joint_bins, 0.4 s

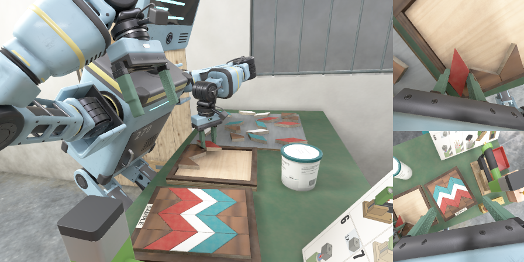R joints 163 66 -77 120 -70 115 -123, 399 -332 331, 33 -8 -94, -1 -100 8, 110. L joints 136 24 -96 133 98 -85 74, 329 71 62, -1 5 -100, -56 -83 -4, 40. Torso joints 266. Base. Camera 670 -705 444, -42 83 -36, 90 42 -7

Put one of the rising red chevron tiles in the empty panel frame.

128 128 128 128 128 128 128 255 127 129 127 131 124 130 132 84 128 128 128 128
